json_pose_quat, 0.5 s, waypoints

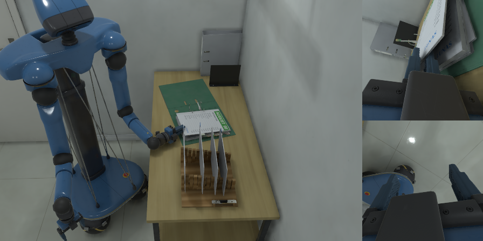R 459 -443 713, 0 0 -100, 0 -100 0, 94. L 442 378 832, 12 99 -7, 16 -9 -98, 13. Base. Camera 1364 -660 2155, -50 55 -67, 74 67 1
{"right": {"position": [0.459, -0.443, 0.713], "rotation": [0.000, 1.000, 0.000, 0.000], "gripper": 0.094}, "left": {"position": [0.442, 0.378, 0.832], "rotation": [0.676, -0.730, -0.017, -0.100], "gripper": 0.013}, "base": [0.000, 0.000, 0.000]}

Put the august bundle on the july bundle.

{"left": {"position": [0.423, 0.345, 0.838], "rotation": [0.618, -0.780, -0.017, -0.093]}}
